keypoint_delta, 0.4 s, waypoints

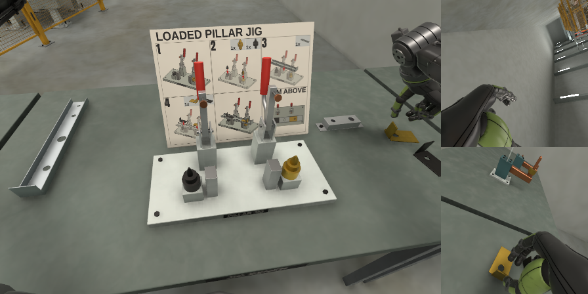R 505 366 460, 2 99 11, 99 0 -12, 25, tips 15 26 124, 23 67 125, 6 67 125, -10 40 66, -21 39 59. L -328 -64 659, -3 -88 48, -33 -45 -83, 89, tips 15 5 124, 24 -99 125, 6 -99 125, -10 -40 66, -21 -39 60. Base. Head 11 47. Camera 449, 0 74 68, 100 0 0

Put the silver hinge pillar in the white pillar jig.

R500499500t500500500i500500500m500500500r500500500l500500500 L447549499418545558431560531t500499500i500501500m500501500l500500500 B500500500
